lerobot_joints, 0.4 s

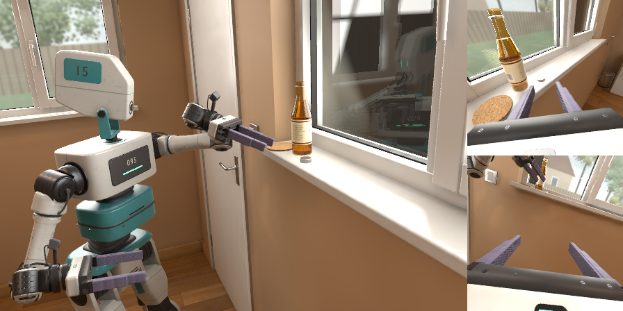R joints -10 23 44 118 -76 76 -62, 431 -323 1062, 72 69 -7, 69 -71 14, 128. L joints 94 14 -61 94 -153 94 63, 647 41 1302, 94 0 -33, 1 -100 5, 56. Torso joints 383. Camera 1046 -932 1578, -44 85 -28, 89 44 -7
{"right_j1.pos": -9.8, "right_j2.pos": 23.0, "right_j3.pos": 43.6, "right_j4.pos": 118.4, "right_j5.pos": -76.2, "right_j6.pos": 76.0, "right_j7.pos": -61.7, "right_grip.pos": 100, "left_j1.pos": 94.2, "left_j2.pos": 13.8, "left_j3.pos": -61.2, "left_j4.pos": 94.2, "left_j5.pos": -152.8, "left_j6.pos": 93.8, "left_j7.pos": 63.0, "left_grip.pos": 44, "t1.pos": 383.0}

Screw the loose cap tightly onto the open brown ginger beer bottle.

{"right_j1.pos": -10.0, "right_j2.pos": 22.8, "right_j3.pos": 43.6, "right_j4.pos": 118.2, "right_j5.pos": -76.2, "right_j6.pos": 76.1, "right_j7.pos": -62.1, "right_grip.pos": 100, "left_j1.pos": 100.7, "left_j2.pos": 7.8, "left_j3.pos": -71.6, "left_j4.pos": 80.2, "left_j5.pos": -153.2, "left_j6.pos": 93.7, "left_j7.pos": 68.9, "left_grip.pos": 44, "t1.pos": 384.9}
